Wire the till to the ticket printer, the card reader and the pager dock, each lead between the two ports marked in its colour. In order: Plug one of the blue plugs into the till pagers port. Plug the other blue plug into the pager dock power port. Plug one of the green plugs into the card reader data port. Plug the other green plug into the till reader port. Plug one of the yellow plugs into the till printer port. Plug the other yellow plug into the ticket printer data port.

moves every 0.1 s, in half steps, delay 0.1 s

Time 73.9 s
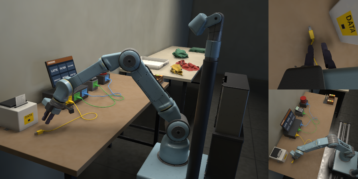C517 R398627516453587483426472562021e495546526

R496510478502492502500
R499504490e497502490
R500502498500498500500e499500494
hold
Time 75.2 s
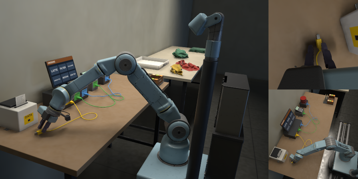C517 R397635512453587483425471560021e491549524

R494510503
R489508507
R487510509
R489512507
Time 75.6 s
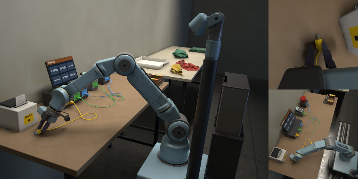C517 R395635513452586484426470560022e490550524

R493514507
R494512505498500498496
R492504505495500494500
R492502505491500487500
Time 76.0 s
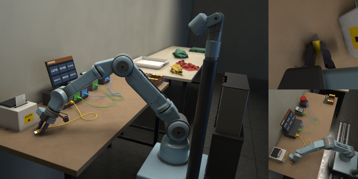C517 R393637514454587482425473560019e487552526

R494502505484500480500
R496504504479500474500
R498504500481500476500
R500504500486500481500
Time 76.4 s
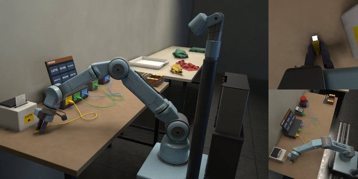C517 R393637515468590472422492562018e484557530

R500504498491500491500
hold
hold
R500504500502500500482
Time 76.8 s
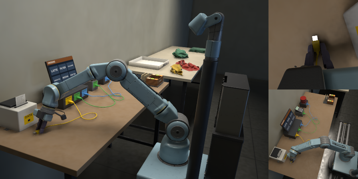C517 R393637515473590467422500563018e481560532

hold
hold
hold
hold
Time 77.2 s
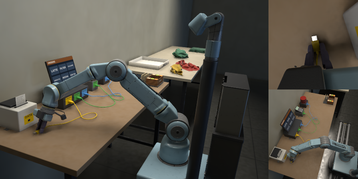C517 R392637515473591467422500563016e481560532

hold
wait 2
R500498498
R500490498
R502482500500508500500
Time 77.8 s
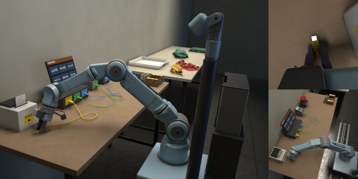C517 R392637515474591467422500563016e481559532

R504474502500516500500
R504474504500528500500
R507476505500538500500
R509482505500546500500
